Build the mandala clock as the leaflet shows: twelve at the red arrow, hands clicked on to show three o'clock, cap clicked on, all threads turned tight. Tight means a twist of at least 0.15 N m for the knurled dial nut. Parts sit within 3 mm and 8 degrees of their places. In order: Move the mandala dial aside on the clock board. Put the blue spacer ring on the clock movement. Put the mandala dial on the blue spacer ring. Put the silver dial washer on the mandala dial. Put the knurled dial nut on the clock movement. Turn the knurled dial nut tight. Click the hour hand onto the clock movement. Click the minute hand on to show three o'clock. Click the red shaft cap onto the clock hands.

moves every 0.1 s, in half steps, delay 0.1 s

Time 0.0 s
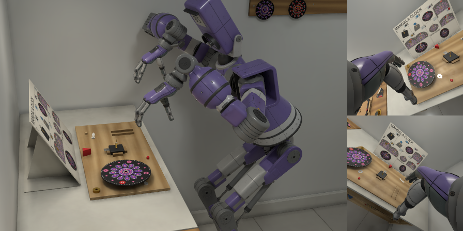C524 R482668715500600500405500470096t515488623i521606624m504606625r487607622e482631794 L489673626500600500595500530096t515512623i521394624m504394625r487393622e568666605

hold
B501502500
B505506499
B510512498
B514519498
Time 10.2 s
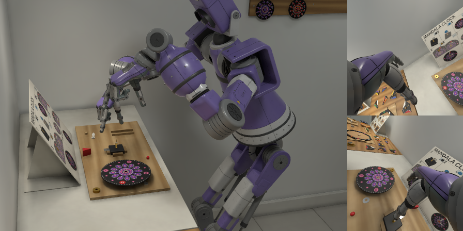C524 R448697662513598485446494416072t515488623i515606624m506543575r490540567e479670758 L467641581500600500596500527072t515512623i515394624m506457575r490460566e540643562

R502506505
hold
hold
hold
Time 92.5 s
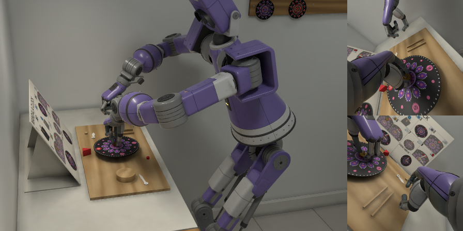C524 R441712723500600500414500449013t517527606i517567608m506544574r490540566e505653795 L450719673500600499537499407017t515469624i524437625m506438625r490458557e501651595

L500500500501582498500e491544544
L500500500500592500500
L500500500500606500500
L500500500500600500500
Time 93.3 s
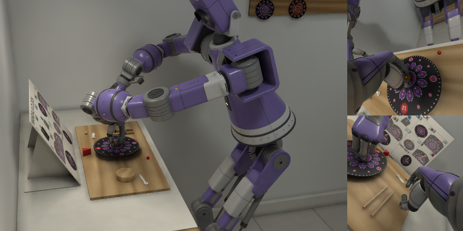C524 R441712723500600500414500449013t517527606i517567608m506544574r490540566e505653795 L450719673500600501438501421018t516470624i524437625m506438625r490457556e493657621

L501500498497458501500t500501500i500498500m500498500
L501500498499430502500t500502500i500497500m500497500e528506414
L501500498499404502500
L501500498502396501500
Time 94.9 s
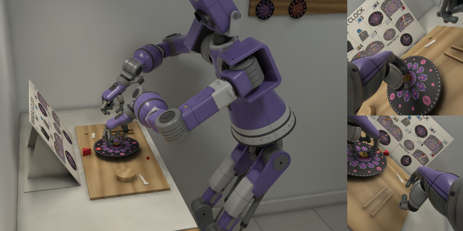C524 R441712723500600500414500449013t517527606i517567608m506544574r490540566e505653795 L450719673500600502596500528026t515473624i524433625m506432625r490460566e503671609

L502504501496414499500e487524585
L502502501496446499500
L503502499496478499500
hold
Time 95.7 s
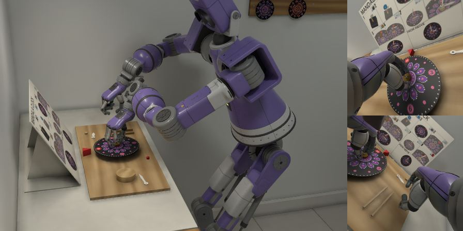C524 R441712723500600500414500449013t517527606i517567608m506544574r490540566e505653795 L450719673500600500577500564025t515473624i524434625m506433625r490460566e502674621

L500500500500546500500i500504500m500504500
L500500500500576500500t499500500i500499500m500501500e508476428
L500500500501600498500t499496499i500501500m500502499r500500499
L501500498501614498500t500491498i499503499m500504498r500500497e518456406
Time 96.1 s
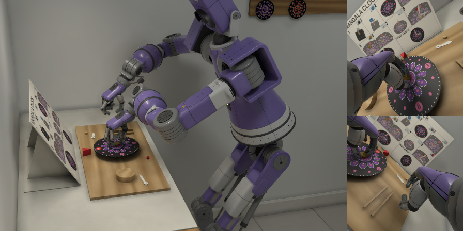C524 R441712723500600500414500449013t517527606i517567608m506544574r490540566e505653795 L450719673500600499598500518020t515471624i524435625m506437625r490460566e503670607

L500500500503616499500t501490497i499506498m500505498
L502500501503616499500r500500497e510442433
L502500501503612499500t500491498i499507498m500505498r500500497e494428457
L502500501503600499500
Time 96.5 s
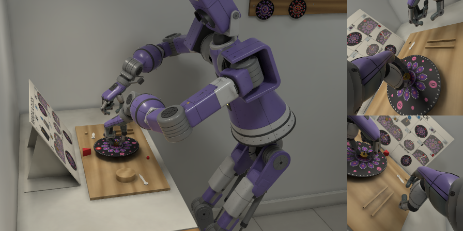C524 R441712722500600500414500449013t517527606i517567608m506544574r490540566e505653795 L450720673500600499579499439017t515469624i523436625m506438625r490460561e505658594

L500500500503582499500r500500497
L500500500503576499500
L500500500501576498500r500499497
L500500500500578500500
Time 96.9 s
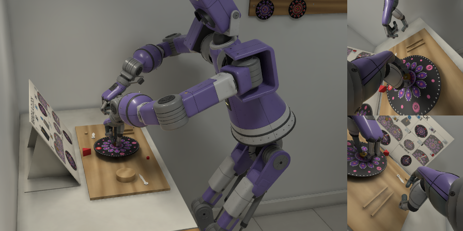C524 R441712723500600500414500449013t517527606i517567608m506544574r490540566e506653795 L450719673500600499535499406017t515469624i523436625m507438625r490459558e502652595

L500500500500584500500
L500500500501596498500t502491497r500499499
L500500500501604498500
L502498501502600501500
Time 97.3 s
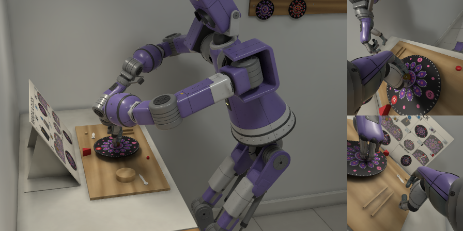C524 R441712723500600500414500449013t517527606i517567608m506544574r490540566e505653795 L450719673501600499479500402017t515469624i523436625m507438625r490458557e498656604

L502498501500580500500t501493498i500505499m500504499r500499499
L500498500500544500500t500497500i500502500m500501500r499500500
L500500500497508501500t499500500i500499500m500499500r500501500
L501500498497478501500t499500500i500498500m500498500
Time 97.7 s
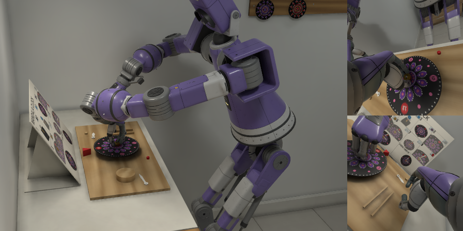C524 R441712723500600500414500449013t517527606i517567608m506544574r490540566e505653795 L450719673500600501438501421018t515470624i524436626m507438625r490458556e493656621

L501500498498454499500t500501500i500497500m500497500e515502441
L501500498500424500500t501501500m500497500
L501498498500402500500i500499500
L501498498501398503500m500499500e539488408
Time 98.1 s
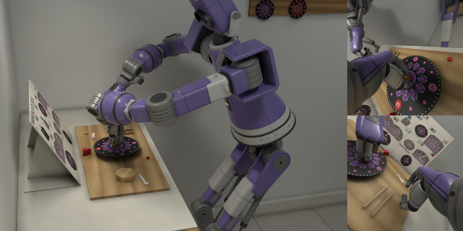C524 R441712723500600500414500449013t517527606i517567608m506544574r490540566e505653795 L450719673501600499483499401023t515472624i524433625m507434625r490458556e498657605

L500498500501406503500t500501500m500499500r500500502
L500498500502412501500m500499500r500500503
L502500501502418501500r500501504e517488464
L504500501502424501500t500501500m500499500r500501505
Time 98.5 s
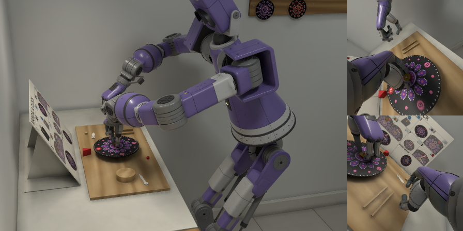C524 R441712723500600500414500449013t517527606i517567608m506544574r490540566e506653795 L450719673501600499539499408024t515473624i524433625m507433625r490459559e502653596

L504500501502422501500r500501505
L500498500502412501500r500500504
L497498501501404503500r500500503
L497500501499398502500
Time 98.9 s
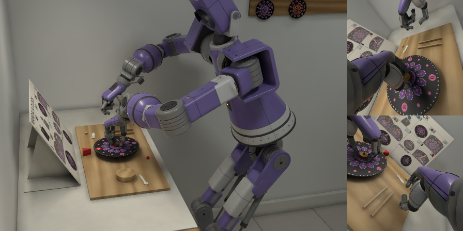C524 R441712723500600500414500449013t517527606i517567608m506544574r490540566e505653795 L450719673501600500584499446026t515473624i524433625m507433625r490460564e505656593

L499500502499390502500e487550564
L499500502500384500500
L499500502497384501500
L502502501498398499500e482534594
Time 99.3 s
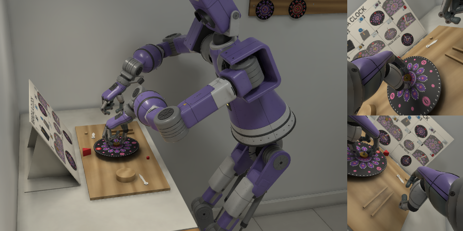C524 R441712723500600500414500449013t517527606i517567608m506544574r490540566e505653795 L450719673500600501595500530026t515473624i524433625m507433625r490460566e502670609

L502502501498416499500
L503502499496450499500
L503502499496480499500
L500500500498496499500
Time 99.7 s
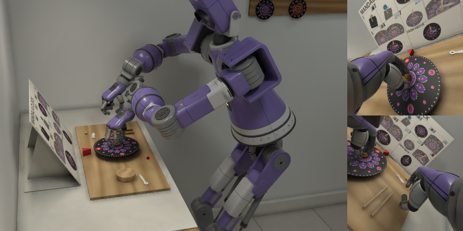C524 R441712723500600500414500449013t517527606i517567608m506544574r490540566e505653795 L450719673500600500576500565026t515473624i524433625m507433625r490460566e501673620

L500500500
Lt500498500i500502500m500502500
L500502500500504500500t500495500i500505500m500505500
L500502500500510500500i500505500
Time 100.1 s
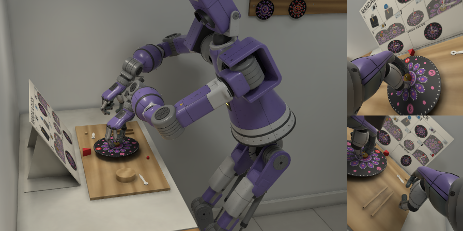C524 R441712723500600500414500449013t517527606i517567608m506544574r490540566e505653795 L450719673500600500577500564021t515471624i524435626m507435625r490460566e501673620

L500500500500520500500t500496500i500505500m500505500
L500500500500532500500t500497499i500502499m500501499
L500500500500552500500t500490497i499504498m500504498r500500498e504480452
L500500500500570500500t501484495i498507498m499506497r500500497
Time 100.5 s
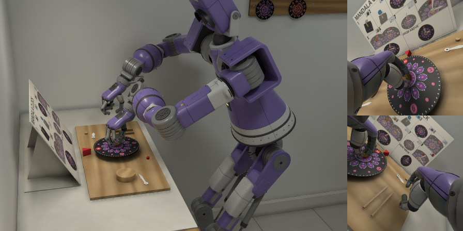C524 R441712723500600500414500449013t517527606i517567608m506544574r490540566e505653795 L450719673500600500590500545018t516470624i524437625m507436625r490460565e501671614

L500500500500580500500t500484495i498508498m499507497r500500497
L500500500501582498500t500484495i499509497m500508497r500500497e513468430
L500500500501584498500m500508497r500500497
L500500500501584498500r500500497
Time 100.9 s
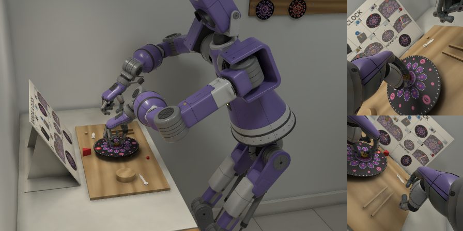C524 R441712723500600500414500449013t517527606i517567608m506544574r490540566e505653795 L450719673500600499599500489016t516469624i524438625m506437625r490460561e504665601

L500500500502584501500r500499497e509458452
L500500500503582499500
L501500498501584498500
L500500500501584498500r500499498
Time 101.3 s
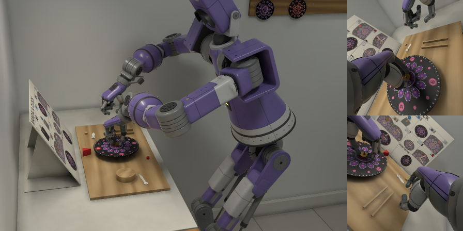C524 R441712723500600500414500449013t517527606i517567608m506544574r490540566e505653795 L450719673500600499576499435016t516469624i524438625m506437625r490459558e504655593

L500500500503580499500
L500500500503576499500
L500500500502578501500
L500500500500582500500
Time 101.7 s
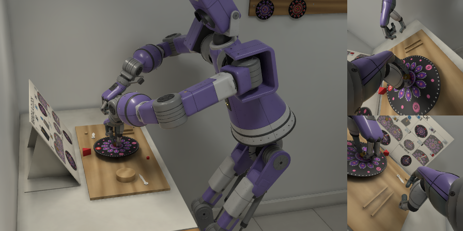C524 R441712723500600500414500449013t517527606i517567608m506544574r490540566e505653795 L450719673500600499536499407016t516469624i524438625m506437625r490458556e502651594

L500500500500584500500
L499500502500582500500
L501500503503576499500t498485495r500499499
L501498503500564500500
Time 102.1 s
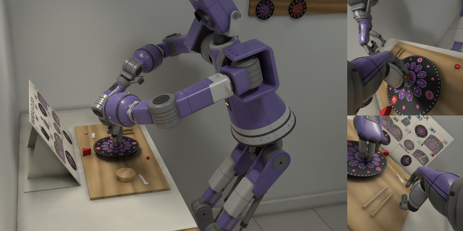C524 R441712723500600500414500449013t517527606i517567608m506544574r490540566e505653795 L450719673500600500473500404016t517469624i524438625m506438625r490457556e497656608

L502498501500542500500
L502498501500518500500
Lt496484495i499508498m500506498
L500500500500500500500
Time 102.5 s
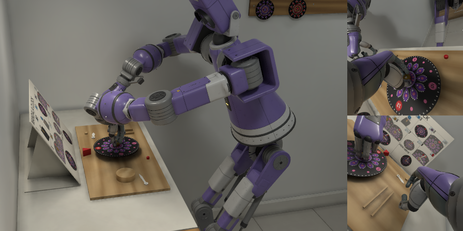C524 R441712722500600500414500449013t517527606i517567608m506544574r490540566e505653795 L450719673501600501455501410016t517469624i524438625m506438625r490457555e495656613

hold
hold
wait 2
L500500500500484500500t496486496i499506498m500505498
L500500500500470500500t498494498i499503499m500502499
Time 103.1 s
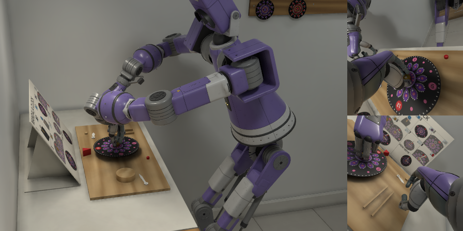C524 R441712723500600500414500449013t517527606i517567608m506544574r490540566e505653795 L450719673501600501460501409016t517469624i524438625m506438625r490457555e495657612

L502500501500472500500t501500500i500499500m500499500
L500502500500482500500t501501500
L500500500500476500500t501501500i500498500m500499500
L500500500500462500500t501502500i500497500m500498500
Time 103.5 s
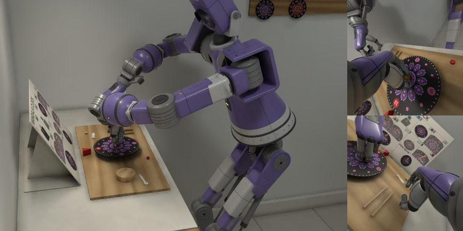C524 R441712723500600500414500449013t517527606i517567608m506544574r490540566e505653795 L450719673501600500477501403020t517471624i524437625m506436625r490457555e497657607

L501500498500438500500t501503500i500497500m500497500e522490444
L501500498499420502500
L501498498499414502500t499501500i500498500r500502504
L500498500502420501500r500501505
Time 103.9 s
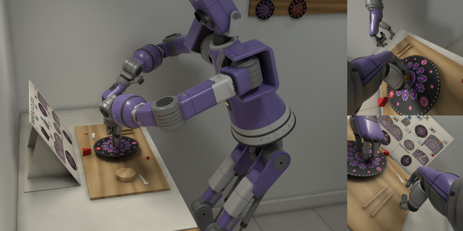C524 R441712722500600500414500449013t517527606i517567608m506544574r490540566e505653795 L450719673500600499528499404025t517474624i524434625m506433625r490458556e502654596

L501500503503424499500t498500500m500499500r500502506e517496474
L501500503502424501500r500501505
L502500501502422501500m501499500r500501505
L499498502500416500500
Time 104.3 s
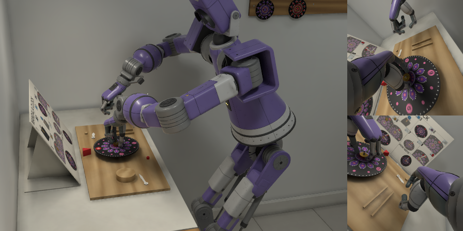C524 R441712723500600500414500449013t517527606i517567608m506544574r490540566e505653795 L450719673500600500569500427026t515474624i524433625m506433625r490459563e504654593

L497498501500408500500
L496500500499406502500r500500501e495548545
L498502499499404502500
L500500500497404501500e482538572
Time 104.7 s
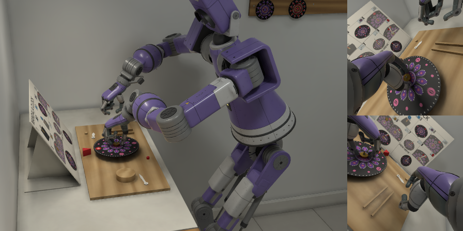C524 R441712723500600500414500449013t517527606i517567608m506544574r490540566e505653795 L450719673499600501600501491027t515474624i524433625m507432625r490460566e504666600

L500502500498404499500
L500502500498416499500
L500502500498432499500
L501502498496462499500
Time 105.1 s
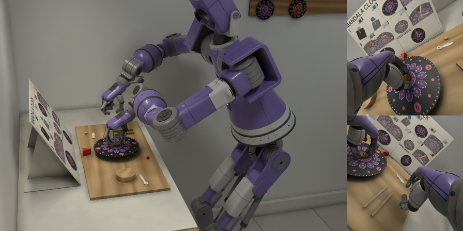C524 R441712723500600500414500449013t517527606i517567608m506544574r490540566e505653795 L450719673499600501590501544027t515474624i524433625m507432625r490460566e502671612

L503502499
L501500498498498499500e495494502
hold
hold
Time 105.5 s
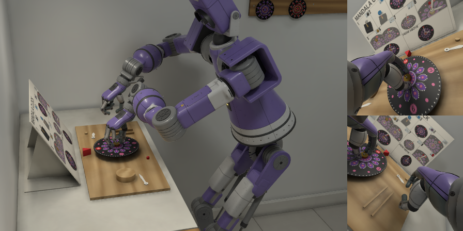C524 R441712723500600500414500449013t517527606i517567608m506544574r490540566e505653795 L450719673499600500584501554027t515474624i524433625m507432625r490460566e501672617

L501504503496500505500t500497500i499502500m500503500
L502504505494500510500t500495499m500502499
L502504505t501486497i499507499m499506498r500500498
Lt500496500i500504500m500504500r500500501
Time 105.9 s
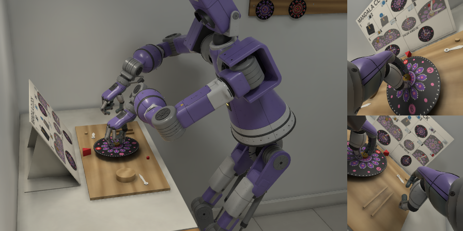C524 R441712723500600500414500449013t517527606i517567608m506544574r490540566e505653795 L450720674495600497584506553021t515471624i523435625m507434625r490460566e501673618

Lt500503501i500501501m500499501r500500501
Lt501492498i500504499m500504499r500500499
Lt502479492i499509496m499509495r500500497
Lt503471488i498513495m499513494r500500497
Lr500500497
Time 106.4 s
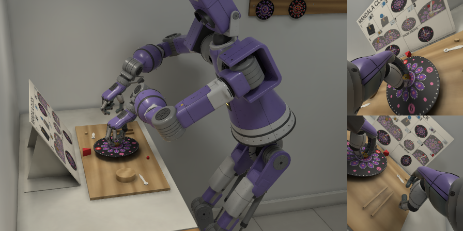C524 R441712723500600500414500449013t517527606i517567608m506544574r490540566e505653795 L450720674495600497584506553016t516467623i524438625m506436624r490460564e501673618

L499502497i498513495m500514494r500500497
L499502497500506500500r500500497
L501502498500514500500r500500497
L501502498500524500500
L501502498500532500500r500499497
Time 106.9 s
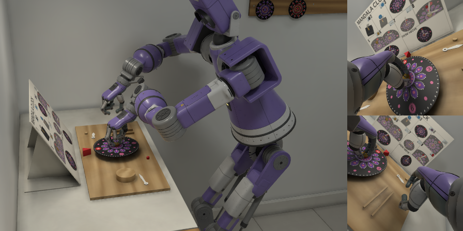C524 R441712723500600500414500449013t517527606i517567608m506544574r490540566e505653795 L450720674495600498588506548015t517467623i524438625m506436624r490460559e502672615

L501502498500538500500e504484463
L500502500500540500500
L498502499500538500500t497474489i498514495m499512495r500499499
L500502500500538500500
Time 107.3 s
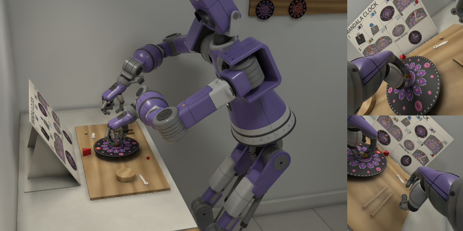C524 R441712722500600500414500449013t517527606i517567608m506544574r490540566e505653795 L450720673494600499597506523014t521467623i524437625m506438624r490459557e503669607

L500502500500538500500
L500502500500538500500t494474489r500499499e505480465
L498502499500538500500
L498500499500540500500t491475489
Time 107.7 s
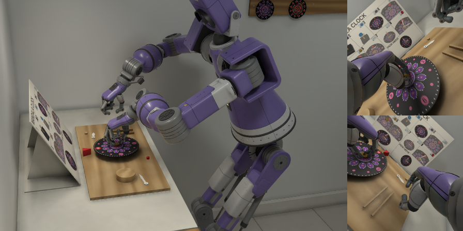C524 R441712723500600500414500449013t517527606i517567608m506544574r490540566e505653795 L450720673494600500600506500012t522465623i525438625m504439624r490457556e504667602

L498500499502540501500
L498500499502538501500t488476489
L498500499500532500500
L498500499500528500500e500478485
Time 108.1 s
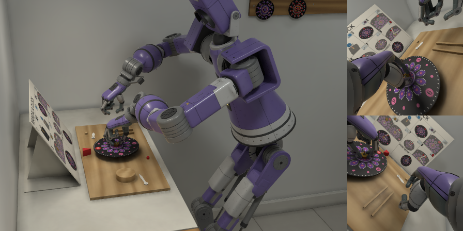C524 R441712723500600500414500449013t517527606i517567608m506544574r490540566e505653795 L450720673494600502596506471012t523465623i525438625m504439624r490457555e506663595

Lt488476489m502511495
hold
L498502499500502500500
Lt487476489
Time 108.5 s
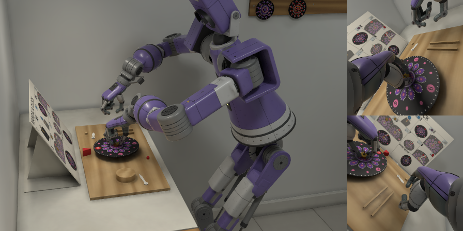C524 R441712723500600500414500449013t517527606i517567608m506544574r490540566e505653795 L450720673494600502592506462013t521465623i525438625m505437624r490457555e506661594

L498502499500500500500t494482493i498510497m501509496
L497502501501486498500t496494498i499503499m500503499
L497500501501472498500t500501500i500499500m500499500
L498498499500474500500t500501500i500499500
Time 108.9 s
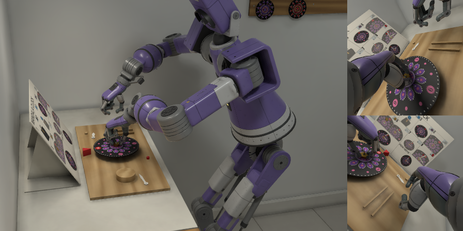C524 R441712723500600500414500449013t517527606i517567608m506544574r490540566e505653795 L450720673495600502596506471015t521467623i525438625m505437624r490457555e505662596

L498496499499480502500t500501500i500498500m500498500
L500496500500474500500t500501500i500498500m500498500
L500498500500458500500t500501500i500498500m500498500
L499500502500432500500m500499500e484526556
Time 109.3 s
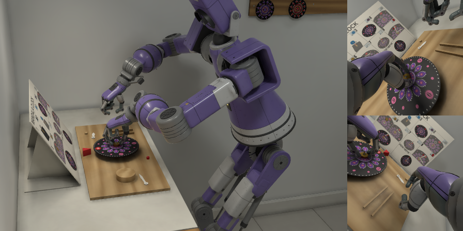C524 R441712722500600500414500449013t517527606i517567608m506544574r490540566e505653795 L450719673494600501599506488019t522469624i525435625m505434624r490457555e505664598

L499500504500414500500m500501500
L499500504499416502500i500501500m500501500
L501500503497430501500
L502500501498458499500e492510546
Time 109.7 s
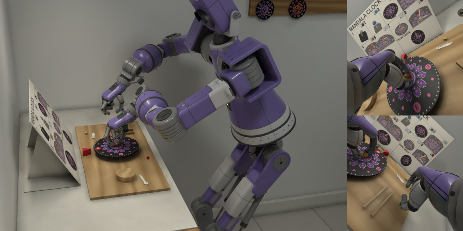C524 R441712723500600500414500449013t517527606i517567608m506544574r490540566e505653795 L450719673494600498588506547020t521470624i525435625m505435624r490457555e502672615

L500500500498484499500
hold
hold
L500502500t493501501i498501501m501501501r500503511
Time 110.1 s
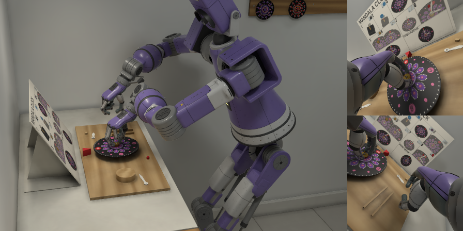C524 R441712723500600500414500449013t517527606i517567608m506544574r490540566e505653795 L450719673495600497585506553020t522470624i525435625m505435624r490457555e501672617

L499504502t494496499i498502500m501501500r500503510
Lt496490497i498505498m501504498r500501504
Lt500487496i499506498m500505498r500500497
L500502500t501486496i499507498m500506498r500500497
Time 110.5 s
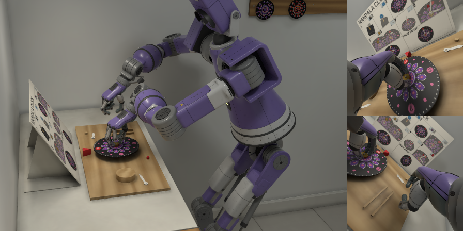C524 R441712723500600500414500449013t517527606i517567608m506544574r490540566e505653795 L450720674495600497585506553018t516469624i523436625m506436624r490460562e501672618

Lt502483495i499509498m500507498r500500497
L500502500500506500500t502482494i499509497m500508497r500500497
L501502498500514500500t502479492i498511496m500509496
L501502498500526500500t503477491i498512496m499511495r500499498
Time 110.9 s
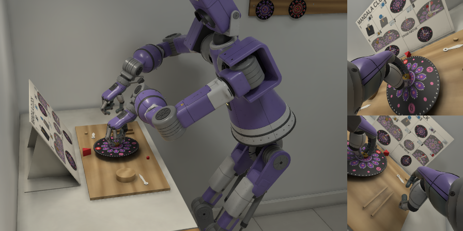C524 R441712723500600500414500449013t517527606i517567608m506544574r490540566e505653795 L450720674495600497586506550017t517468624i524436625m506436624r490460559e501672617

L501502498500534500500t502474489i498514495r500499498
L498502499500538500500t502475490m500511495
L498502499500538500500r500499499e503482460
L498500499502538501500t500476490
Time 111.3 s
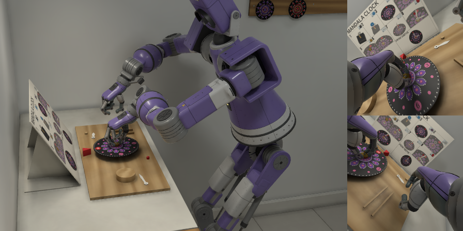C524 R441712723500600500414500449013t517527606i517567608m506544574r490540566e505653795 L450720673494600498597506525014t521467623i524437625m505438624r490458557e503670609

L500500500502538501500
L499500502500538500500t496476490m500509496r499499499
L499500502500540500500
L499500502500540500500t493477491m501507497e506478468
